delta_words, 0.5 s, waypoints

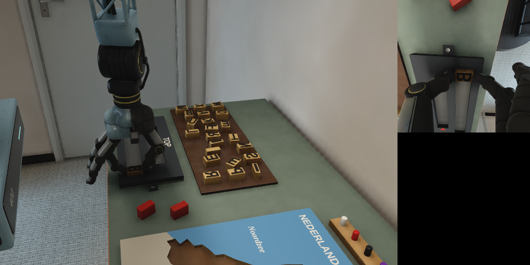R -157 503 709, 0 100 3, -97 1 -24, 36, tips 0 -30 176, 30 106 170, 0 29 177, -30 106 170. Camera 536, 0 50 87, 100 -1 0

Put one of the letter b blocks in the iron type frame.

R down 1 tipaway 0 open 4t500497500i500500500m500502500r500500500
